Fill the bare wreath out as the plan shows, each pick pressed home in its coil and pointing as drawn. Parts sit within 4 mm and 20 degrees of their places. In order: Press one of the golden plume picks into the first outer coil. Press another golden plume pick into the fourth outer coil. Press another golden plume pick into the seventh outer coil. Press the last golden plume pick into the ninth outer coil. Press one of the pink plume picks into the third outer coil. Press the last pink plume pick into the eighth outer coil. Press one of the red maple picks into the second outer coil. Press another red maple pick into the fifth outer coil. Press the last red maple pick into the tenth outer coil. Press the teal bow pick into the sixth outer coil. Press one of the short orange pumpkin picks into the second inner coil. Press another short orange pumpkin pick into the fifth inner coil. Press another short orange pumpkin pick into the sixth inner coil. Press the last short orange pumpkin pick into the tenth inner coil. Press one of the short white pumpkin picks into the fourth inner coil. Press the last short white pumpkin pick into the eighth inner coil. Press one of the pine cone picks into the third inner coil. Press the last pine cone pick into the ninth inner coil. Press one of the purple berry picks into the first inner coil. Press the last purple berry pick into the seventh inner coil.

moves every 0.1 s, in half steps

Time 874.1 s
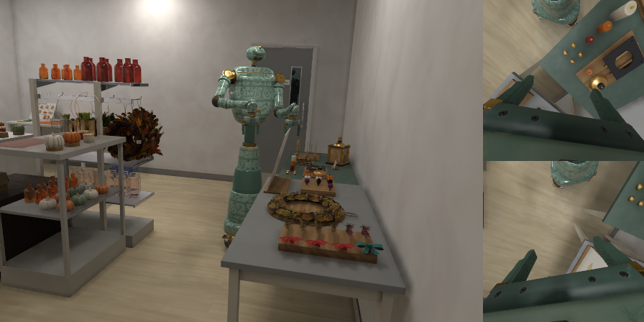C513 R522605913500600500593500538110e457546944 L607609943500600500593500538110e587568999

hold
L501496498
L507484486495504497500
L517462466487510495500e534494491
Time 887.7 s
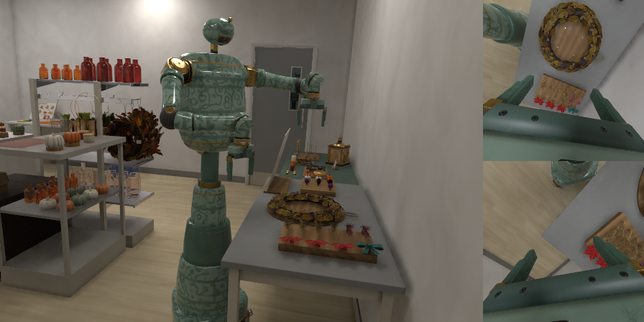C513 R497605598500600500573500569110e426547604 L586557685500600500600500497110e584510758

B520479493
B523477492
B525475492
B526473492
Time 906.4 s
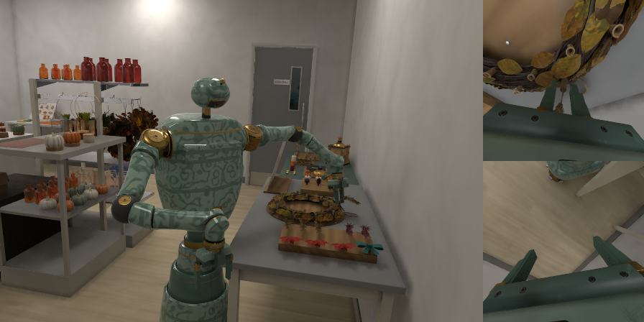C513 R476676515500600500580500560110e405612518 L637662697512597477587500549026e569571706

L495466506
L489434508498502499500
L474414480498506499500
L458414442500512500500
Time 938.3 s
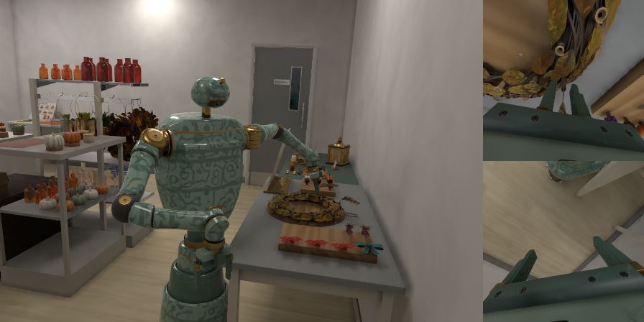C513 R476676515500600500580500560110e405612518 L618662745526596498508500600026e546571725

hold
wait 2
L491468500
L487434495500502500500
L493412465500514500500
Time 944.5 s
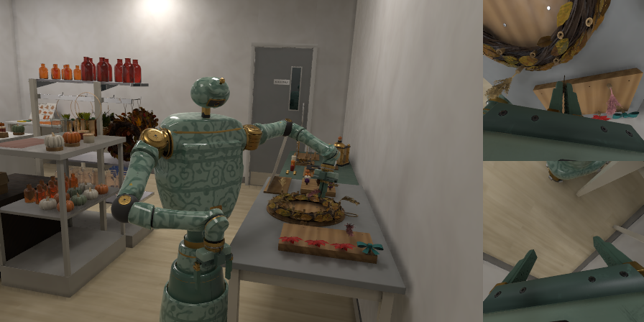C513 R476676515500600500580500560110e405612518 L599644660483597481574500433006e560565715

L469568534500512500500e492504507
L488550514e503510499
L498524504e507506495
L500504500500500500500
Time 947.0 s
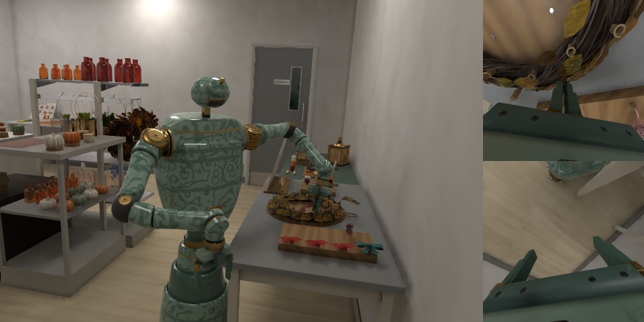C513 R476676515500600500580500560110e405612518 L596663662482596481572500431006e562568713

L500514500
L499518502
L500500500500500500500
hold
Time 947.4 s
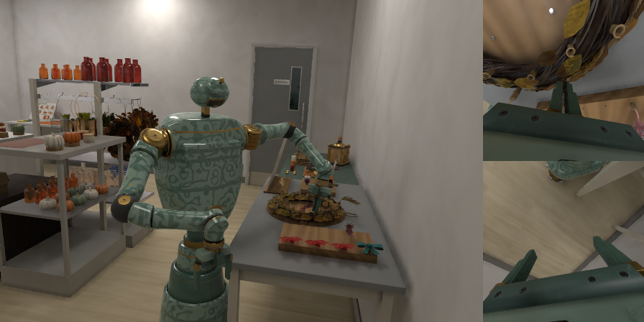C513 R476676515500600500580500560110e405612518 L596663662482596480572499431006e562568713

hold
hold
hold
hold
L498496499503500499500
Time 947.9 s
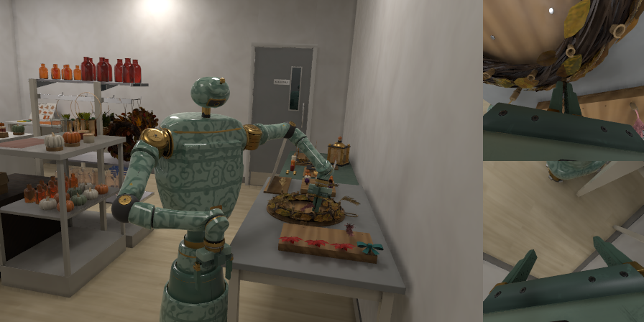C513 R476676515500600500580500560110e405612518 L596663662482596480572500431006e562568713

L497494501
hold
L499494502
hold
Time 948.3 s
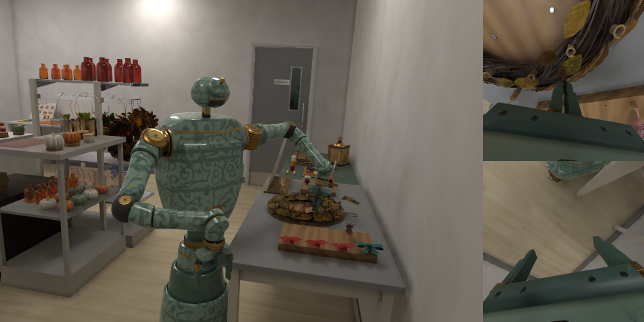C513 R476676515500600500580500560110e405612518 L595662662482596481572500430006e562567713

hold
hold
L500498500500500500520
hold
hold
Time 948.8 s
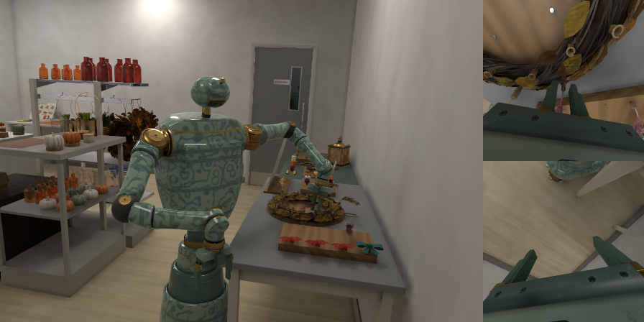C513 R476676515500600500580500560110e405612518 L595662662482596481572500431026e562567713

L499500502
hold
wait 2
L506468505
L513436505501498498500
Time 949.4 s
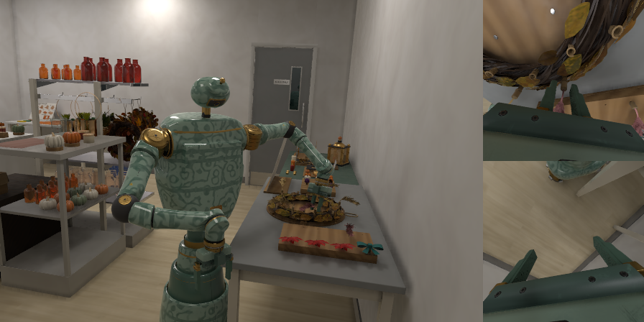C513 R477676515500600500580500560110e405612518 L596660663482596481572500431026e561567714

L526416475505490496500
L540418440508478493500
L559444407514468491500
L569474389516462490504
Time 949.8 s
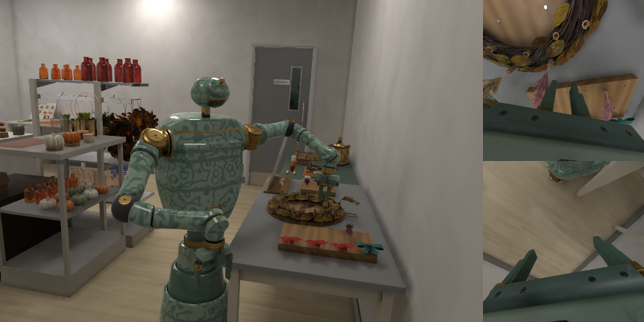C513 R476676515500600500580500560110e405612518 L604644653489598485581500441026e564565711

L573494380516458490500
L573506380516458490500
L569530389516460490500
L559554404515466492500e550546382
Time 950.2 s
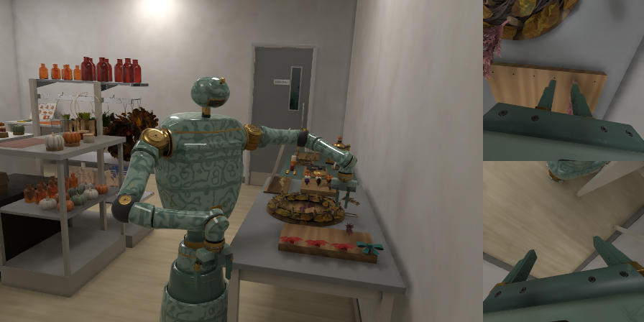C513 R476676515500600500580500560110e405612518 L619646629497600495594501467030e579576689

L537566438512476495500
L518562469
L504542493502496496500
hold
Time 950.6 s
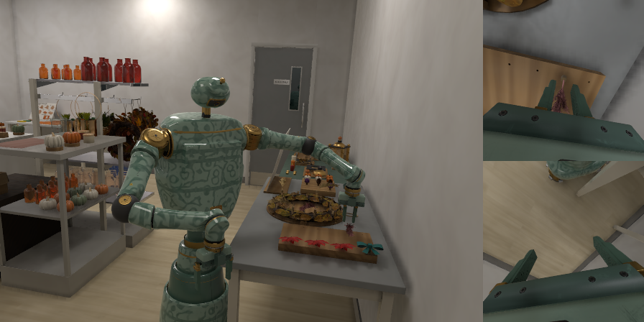C513 R477676515500600500580500560110e405612518 L624658620499600500598501478030e583582676

hold
L500500500
L500504500
L500520500
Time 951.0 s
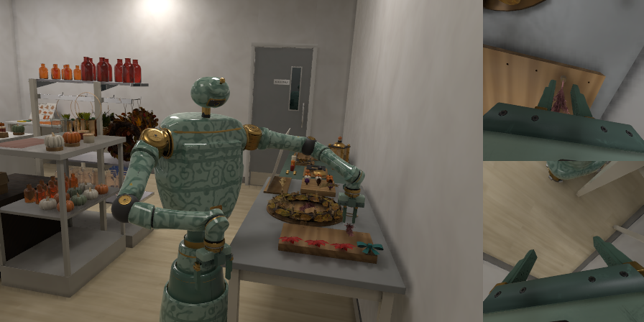C513 R476676515500600500580500560110e405612518 L624658620500600500598500478030e583582676

L499536497500502500500
L499542497
L500540500
L499530502
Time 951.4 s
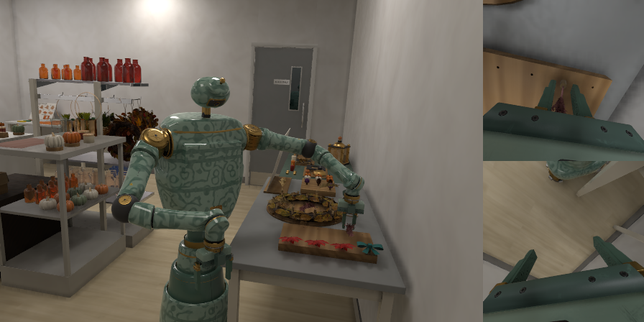C513 R477676515500600500580500560110e405612518 L624666620500600500597500477030e583585673

L499520502
L500508500
hold
hold
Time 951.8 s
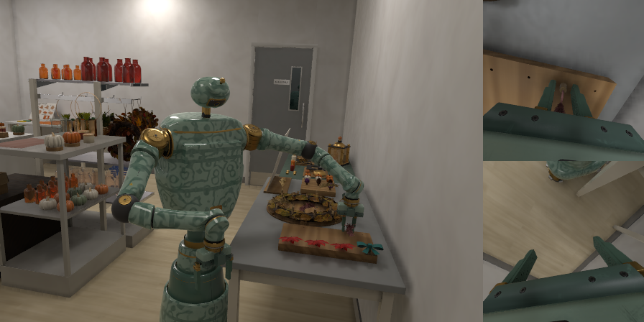C513 R476676515500600500580500560110e405612518 L624669620500600500597500477030e583586673

L499500502498500499494
hold
L500498500500500500500
L498498499500500500494
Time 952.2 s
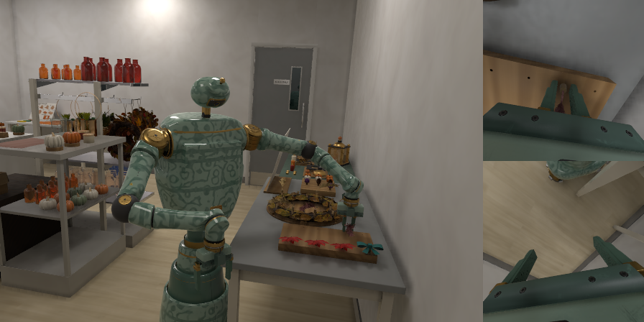C513 R476676515500600500580500560110e405612518 L624669620500600500597500477017e583586673

hold
L499500502500500500494
hold
L500500500500500500497
hold
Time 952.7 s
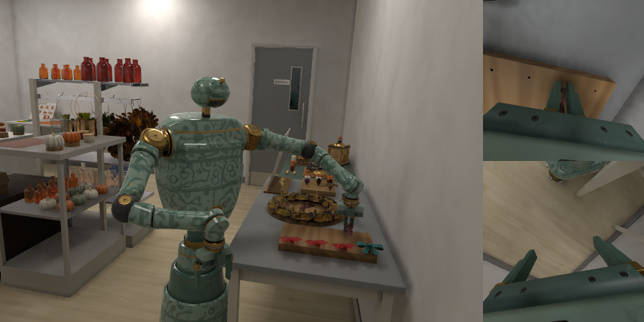C513 R476676515500600500580500560110e405612518 L624669620500600500597500477012e583586673

hold
L500494500500500500496
L500468500
L499436502500500500497
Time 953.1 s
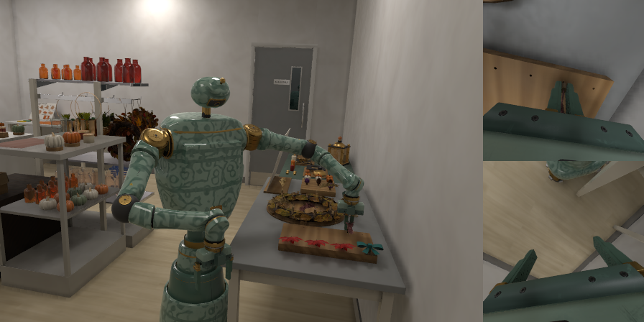C513 R477676515500600500580500560110e405612518 L624665620500600500597500477009e583585674

L498402508500496500497
L495382518500488500497
L488390550500472500500
L478412586502454501497
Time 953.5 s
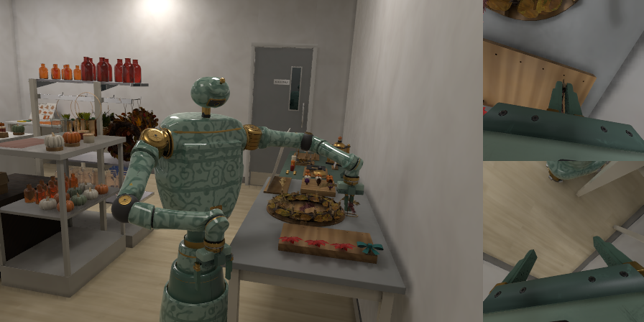C513 R477676515500600500580500560110e405612518 L623643627501600500600499491007e582577683

L472442614501438503500
L469468626499430502500
L466486631500426500500
L465494633502426501500e429466589
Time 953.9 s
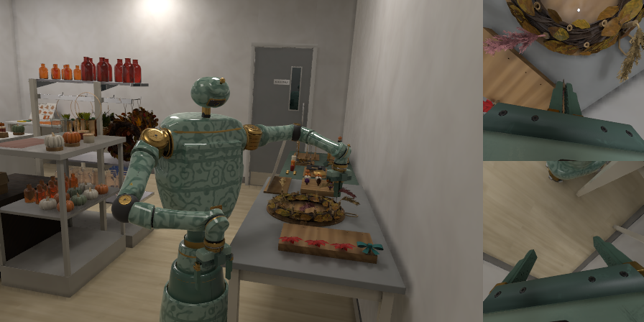C513 R476676515500600500580500560110e405612518 L616637653501600500592499540006e570569704

L465498633501426503500e425472580
L467500634499424502500
L465500633500426500500
L465500633502428501500
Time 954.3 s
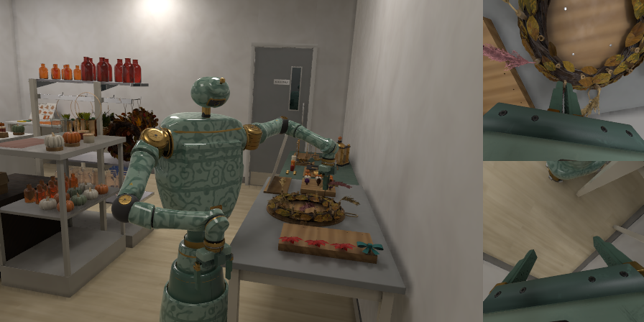C513 R476676515500600500580500560110e405612518 L609637680501600500558500581006e554562719

L466500631502428501500e423472544
L469498630500426500500e431476534
L468498632500426500500e433480529
L466498631500428500500e439480522
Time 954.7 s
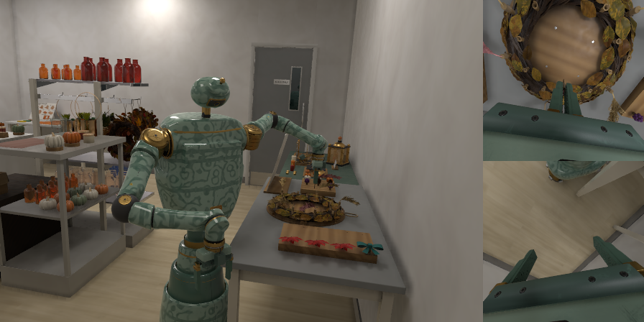C513 R476676515500600500580500560110e405612518 L602637708500600500508500600006e539557727

L467500629500428500500e446484517
L466500631502428501500e455490513
L466502631502428501500e466496509
L468510627502430501500e478504507
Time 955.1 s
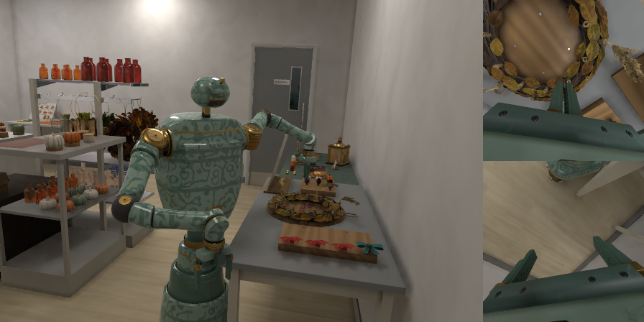C513 R476676515500600500580500560110e405612518 L595638735500600499457500590006e529555730

L472534616500436500500e492522507
L476560598500446500500e502540505
L484570562503466499500
L492564528503484499500
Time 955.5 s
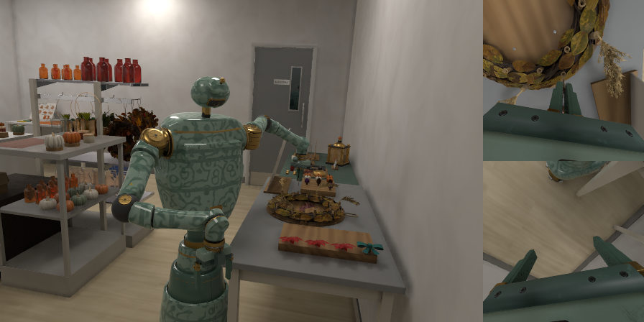C513 R476676515500600500580500560110e405612518 L590650752500600499429501571006e529562731

L499538506
L502514501
hold
L499500497500500500500
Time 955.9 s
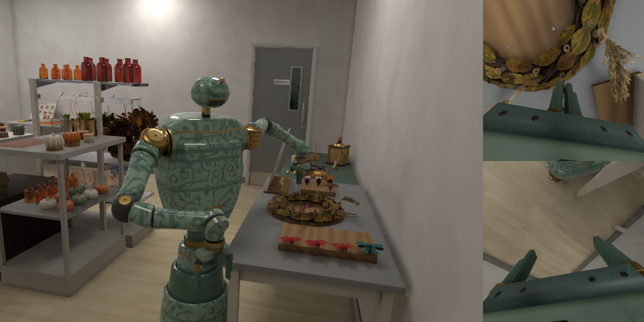C513 R476676515500600500580500560110e405612518 L591653753500600499429500570006e530565731

hold
L500498500
L500500500
L501504498
L502508496
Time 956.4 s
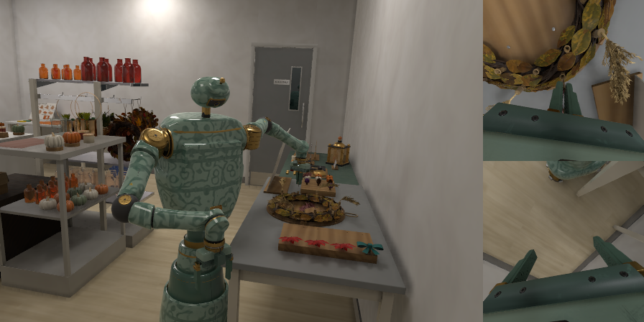C513 R476676515500600500580500560110e405612518 L591654752500600499429500570006e531565731

L504510497
L503510499
L500510500
L500512500
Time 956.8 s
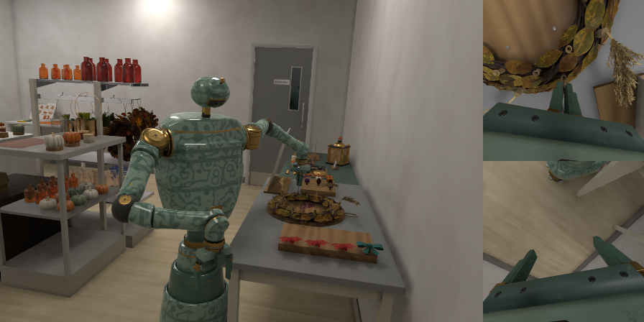C513 R476676515500600500580500560110e405612518 L591656752500600499429500570006e531566731

L500512500
L500512500
L498510499
L498510499
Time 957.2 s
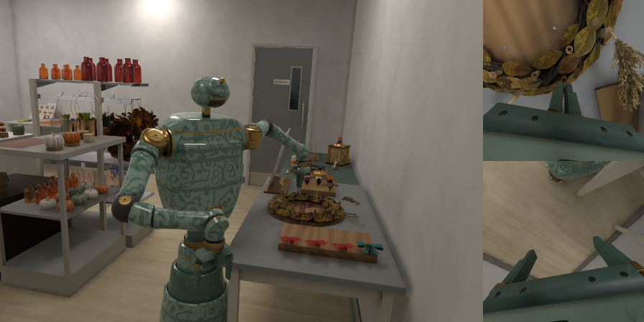C513 R476676515500600500580500560110e405612518 L591659752500600499429500570006e532568731

L499510502
L499512502
L500512500
L500510500
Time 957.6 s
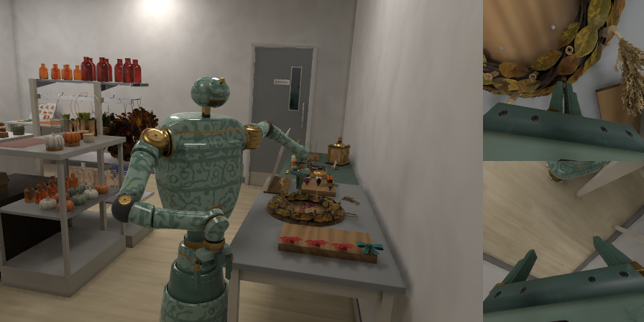C513 R476676515500600500580500560110e405612518 L591661752500600499429500570006e533569730

L500510500
L500512500
L500512500
L500512500
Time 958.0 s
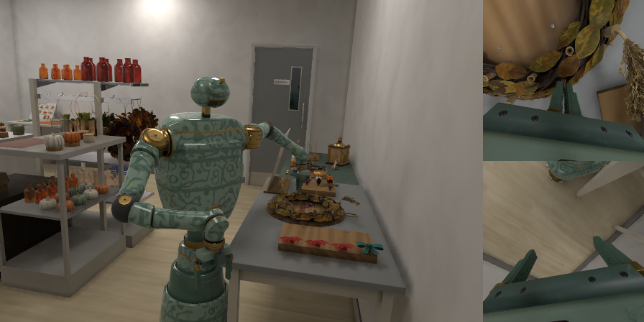C513 R476676515500600500580500560110e405612518 L591663752500600500429500570006e533571730

L500514500
L500518500
L500522500
L502502501
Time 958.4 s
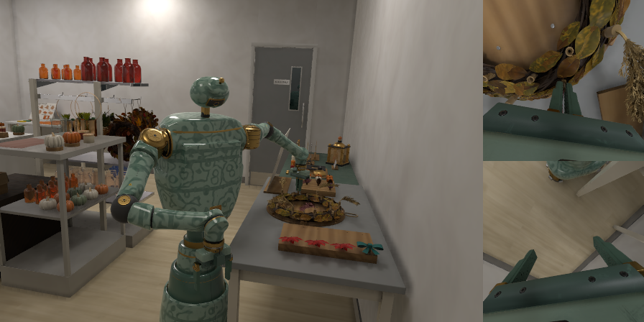C513 R476676515500600500580500560110e405612518 L591664752500600500429500570006e534571730

hold
hold
hold
hold
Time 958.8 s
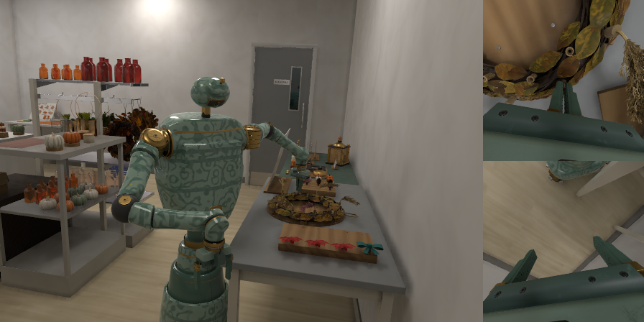C513 R476676515500600500580500560110e405612518 L591664752500600499429500570006e534571730

hold
L498498499
L498494499
hold
hold
